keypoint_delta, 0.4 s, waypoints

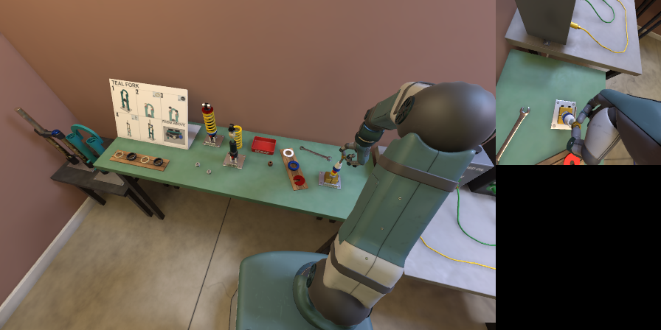R 383 624 506, -40 80 45, 54 60 -59, 3, tips 17 33 107, 19 58 107, 7 45 63. Base. Camera 798, 0 80 60, 100 0 0

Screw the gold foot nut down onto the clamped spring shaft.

R451501485613503538587498536t501508495i501494499m500500500 B500500500
